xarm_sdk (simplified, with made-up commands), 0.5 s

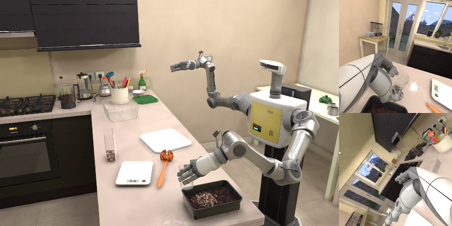R 330 -598 435, 88 48 -7, 47 -88 -10, 104, tips 9 -10 133, 25 112 135, 7 113 135, -11 113 131. L 866 205 180, 23 -67 -71, -96 -27 -6, 49, tips 13 -16 134, 25 -80 135, 7 -82 136, -12 -79 131. Base. Camera 1443 986 791, -51 -79 -34, -84 55 -2
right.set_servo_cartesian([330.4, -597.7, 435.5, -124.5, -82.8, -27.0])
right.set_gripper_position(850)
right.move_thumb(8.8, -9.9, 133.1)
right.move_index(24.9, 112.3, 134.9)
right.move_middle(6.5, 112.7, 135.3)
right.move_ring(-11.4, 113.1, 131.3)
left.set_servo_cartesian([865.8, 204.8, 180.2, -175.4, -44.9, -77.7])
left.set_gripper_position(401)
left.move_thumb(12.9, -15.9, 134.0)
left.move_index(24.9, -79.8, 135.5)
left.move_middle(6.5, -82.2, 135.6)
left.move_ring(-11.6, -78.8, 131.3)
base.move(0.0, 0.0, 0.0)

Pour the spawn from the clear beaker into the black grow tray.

right.set_servo_cartesian([330.5, -598.0, 435.4, -124.2, -82.8, -27.3])
right.move_ring(-11.4, 113.1, 131.4)
left.set_servo_cartesian([915.4, 159.0, 112.4, -179.5, -56.2, -75.3])
left.set_gripper_position(282)
left.move_thumb(13.9, -35.8, 130.9)
left.move_index(23.7, -68.5, 133.5)
left.move_middle(6.3, -77.0, 134.2)
left.move_ring(-10.9, -77.2, 130.5)
base.move(-0.2, -0.1, 0.0)
